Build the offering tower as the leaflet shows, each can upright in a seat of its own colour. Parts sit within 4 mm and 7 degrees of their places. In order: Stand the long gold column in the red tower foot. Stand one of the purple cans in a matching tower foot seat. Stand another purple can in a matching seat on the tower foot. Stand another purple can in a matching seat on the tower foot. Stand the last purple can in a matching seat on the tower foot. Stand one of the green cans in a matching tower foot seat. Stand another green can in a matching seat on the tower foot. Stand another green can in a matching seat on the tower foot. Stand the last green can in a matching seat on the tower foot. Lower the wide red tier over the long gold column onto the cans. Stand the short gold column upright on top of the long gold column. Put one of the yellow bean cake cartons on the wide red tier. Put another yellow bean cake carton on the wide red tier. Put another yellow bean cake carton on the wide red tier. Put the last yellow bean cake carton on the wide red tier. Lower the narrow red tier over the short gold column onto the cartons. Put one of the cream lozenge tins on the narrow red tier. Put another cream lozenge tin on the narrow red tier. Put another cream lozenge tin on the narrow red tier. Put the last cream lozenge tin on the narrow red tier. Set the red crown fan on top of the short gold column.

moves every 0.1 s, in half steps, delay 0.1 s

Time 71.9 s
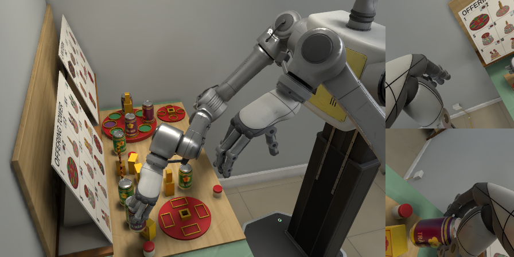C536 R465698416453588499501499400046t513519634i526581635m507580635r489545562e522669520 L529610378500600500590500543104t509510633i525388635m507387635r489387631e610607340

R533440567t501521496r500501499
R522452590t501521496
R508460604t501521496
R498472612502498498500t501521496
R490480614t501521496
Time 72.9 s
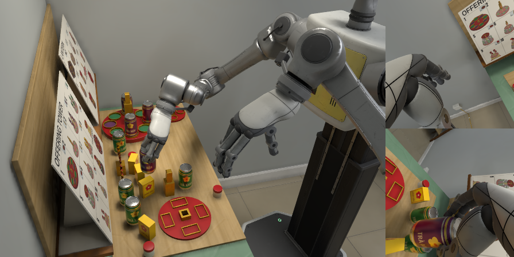C536 R468682466453588499502500400046t513519634i526581635m507580635r489546560e523669562 L529610378500600500590500543104t509510633i525388635m507387635r489387631e610607340

R468494611t501521496e516470588
R466494609502498498500t501521496e514464582
R464496605t501521496
R458496605t501521496
R456494603500500500500t501521496
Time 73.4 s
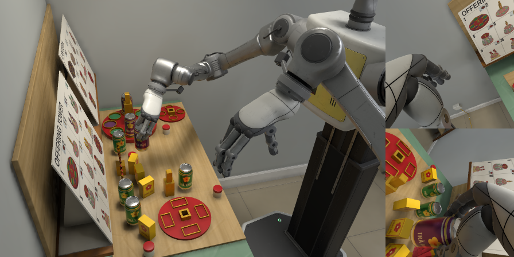C536 R459681494453588498505500400046t513519634i526581635m507580635r489546560e528661585 L529610378500600500590500543104t509510633i525388635m507387635r489387631e610607340

R452494601t501521496
R450494599t501521496
R448494599502500500500t501521496e505462536
R446494597t501521496
R444496593t501521496
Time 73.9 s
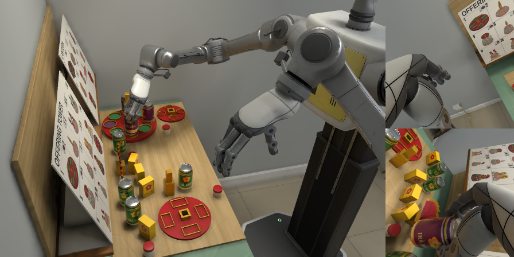C536 R445680521453588498505500400046t513519634i526581635m507580635r489546560e532650600 L529610379500600500590500543104t509510633i525388635m507387635r489387631e610607340

R440494591500498500500t501521496
R438496591t501521496
R438500591t501521496
R440508589502500502500t501521496
R442516587t501521496
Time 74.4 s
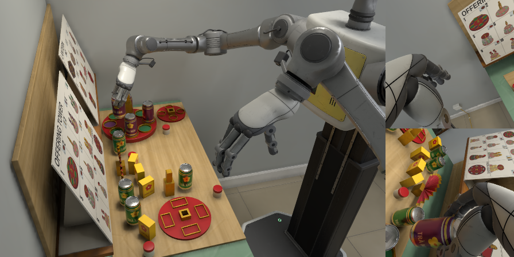C536 R428681545454589496506499400046t513519634i526581635m507580635r489546560e529642604 L529610379500600500590500543104t509510633i525388635m507387635r489387631e610607340

R444530583t501521496
R446542579502500500500t501520496
R457558565t501520496
R469568549t501521496
R483568528t501521496
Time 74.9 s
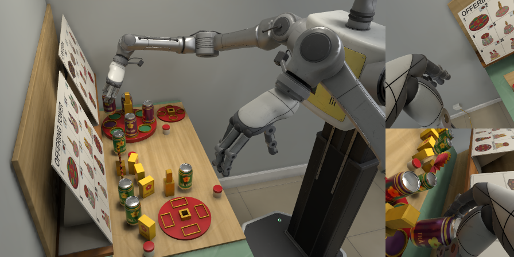C536 R414693566454588496507499400046t513519634i526581635m507580635r489546560e520640595 L529610379500600500590500543104t509510633i525388635m507387635r489387631e610607340

R492558512t501521496
R500546504t501521496
R504534500t501521496
R504516500t501520496
Rt501521496
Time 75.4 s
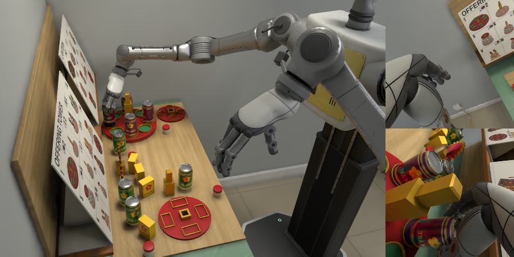C536 R412706569453588497507500400046t513519634i526581635m507580635r489546560e516643587 L529610379500600500590500543104t509510633i525388635m507387635r489387631e610607340

Rt501521496
Rt501521496
Rt501520496
Rt501520496m500488496
R504494496t500521496
R506492494t500521496
Rt501521497
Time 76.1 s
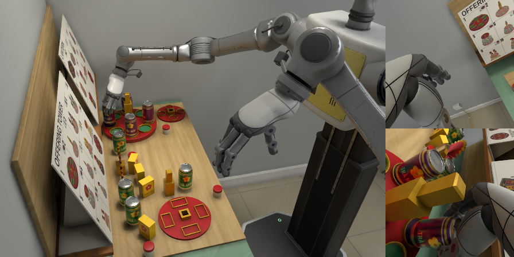C536 R412707569453588497507500400046t513519634i526581635m507580635r489546560e516643586 L529610379500600500590500543104t509510633i525388635m507387635r489387631e610607340

R506494498t501521496
Rt501521496i499491499
Rt501521496
R504496498500498500500t501521496
R502498498t501521496
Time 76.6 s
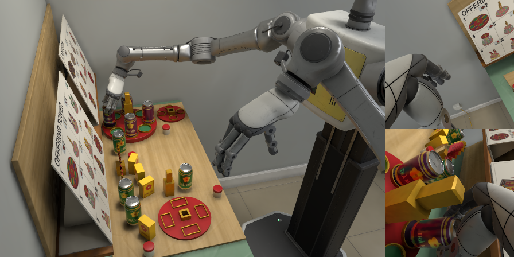C536 R413706568453588497507500400046t513518634i526580635m507580635r489546560e516644587 L529610379500600500590500543104t509510633i525388635m507387635r489387631e610607340

R502502496t501521496m499489497
R502504496t501521496
R504504496t501521496
R504504498t501521496
R504506500t501521496
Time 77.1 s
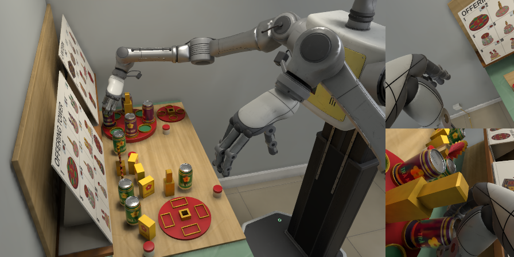C536 R412708568454589497508500400046t513518634i526581635m506580635r489546560e515644585 L529610379500600500590500543104t509510633i525388635m507387635r489387631e610607340

R504504500t501521496
R504504498t501521496
R504502498t501521496
R504500498t500515498i499494499m500492498
R504498498t500504500i500498500m500498500
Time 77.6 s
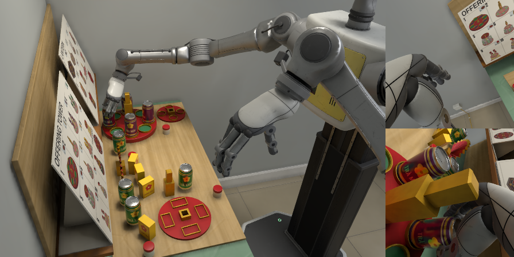C536 R412711568454589497508500400046t513518634i526581635m506580635r489546560e514644584 L529610379500600500590500543104t509510633i525388635m507387635r489387631e610607340

R504500498t500499500i500501500m500501500
hold
Ri500501500m500501500
Rt500500499i500501500m500501500
Rt500497500i500504500m500503500
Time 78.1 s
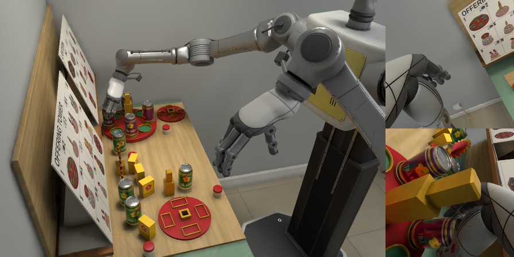C536 R412711568454588497508500400050t513516634i526582636m506581635r489546560e514644583 L529610379500600500590500543104t509510633i525388635m507387635r489387631e610607340

Rt499494500i500507500m500508500r500499504
Rt499493500i500509500m500509500r500499506
Rt499496500r500499506
Rt500499500r500499506
R504492500m501501500r500499505
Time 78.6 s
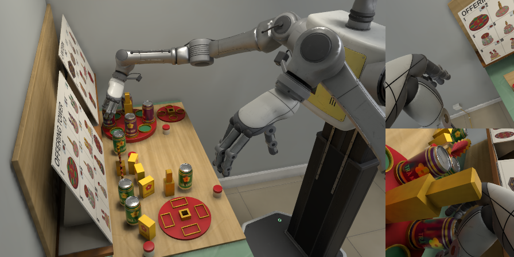C536 R412711567454589497508500400065t512510634i526591636m506591635r489545565e514644583 L529610379500600500590500543104t509510633i525388635m507387635r489387631e610607340

R508480500i499500500r500499504
R514466502
R520452502
R528436499t500498500i500502500m500502500
R540422491498498498500m500503500
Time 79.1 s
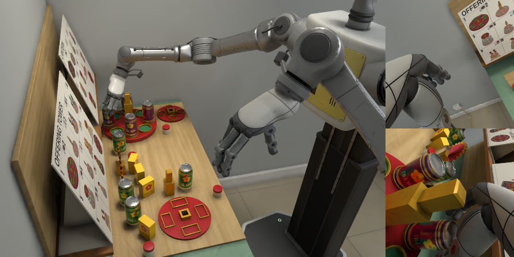C536 R413707568454589497508501400066t512510634i525592636m507592635r489544571e518644589 L529610379500600500590500543104t509510633i525388635m507387635r489387631e610607340

R550414481500498496500
R561418465500498494500e535476555
R571428451500498492500e533476549
R577444439500496488500e527478537
R579458430500496488500
